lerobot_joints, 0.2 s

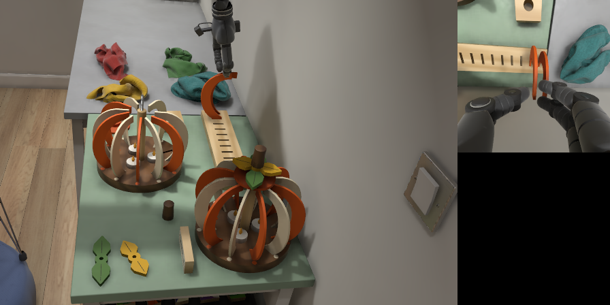R joints 100 7 -104 76 -71 4 70, 904 145 213, 19 11 -98, -2 99 11, 13, tips 0 -18 176, 15 17 178, -15 17 178. Torso joints 691. Base. Camera 580 -1170 830, 23 79 -57, 97 -19 13
{"j1.pos": 100.1, "j2.pos": 6.6, "j3.pos": -103.5, "j4.pos": 76.1, "j5.pos": -70.8, "j6.pos": 4.1, "j7.pos": 70.3, "grip.pos": 8, "thumb_x.pos": 0.0, "thumb_y.pos": -18.5, "thumb_z.pos": 176.1, "index_x.pos": 15.2, "index_y.pos": 16.8, "index_z.pos": 178.3, "middle_x.pos": -15.2, "middle_y.pos": 17.0, "middle_z.pos": 178.4, "t1.pos": 690.9, "forward.pos": 0.0, "left.pos": 0.0, "turn_left.pos": 0.0}

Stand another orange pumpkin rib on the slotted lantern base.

{"j1.pos": 101.1, "j2.pos": 6.3, "j3.pos": -105.2, "j4.pos": 78.6, "j5.pos": -69.7, "j6.pos": 1.8, "j7.pos": 72.8, "grip.pos": 8, "thumb_x.pos": 0.0, "thumb_y.pos": -18.5, "thumb_z.pos": 176.1, "index_x.pos": 15.2, "index_y.pos": 16.3, "index_z.pos": 178.2, "middle_x.pos": -15.2, "middle_y.pos": 16.9, "middle_z.pos": 178.4, "t1.pos": 689.1, "forward.pos": 0.0, "left.pos": 0.0, "turn_left.pos": 0.0}
